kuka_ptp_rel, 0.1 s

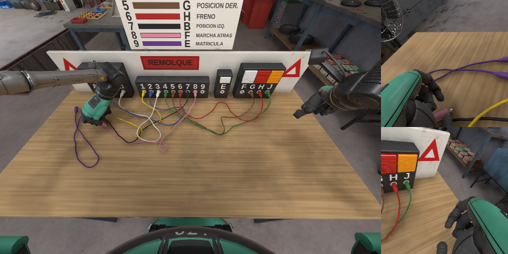R joints 103 92 -97 136 -129 80 -78, 435 -349 138, 20 16 -97, 64 -77 0, 13, tips 17 27 106, 17 67 108, 6 44 74, -10 40 66, -21 39 59. L joints 100 44 -115 79 -100 104 -1, 504 379 22, 16 21 -97, 75 -66 -2, 13, tips 17 -27 107, 17 -66 108, 6 -43 74, -9 -40 66, -22 -39 59. Torso joints 256. Base. Head 0 46. Camera 128 0 452, 61 0 -79, 0 -100 0

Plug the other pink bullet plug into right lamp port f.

R: GRIP(13.2)
L: PTP_REL {A1 -0.81, A2 -0.47, A3 -0.13, A4 -0.88, A5 -0.18, A6 -0.77, A7 -0.05}
